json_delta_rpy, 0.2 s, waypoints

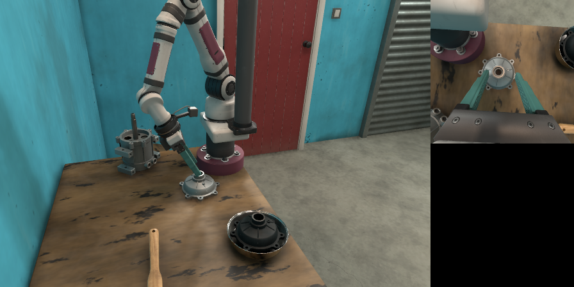R 124 145 94, -46 3 -89, 5 100 0, 60. Camera 280 920 576, -24 -85 -46, -96 27 0

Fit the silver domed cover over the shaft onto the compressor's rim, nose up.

{"arm": {"position": {"x": -6.2, "y": -4.2, "z": -3.5}, "rotation": {"roll": 0.1, "pitch": 0.5, "yaw": 5.0}}}
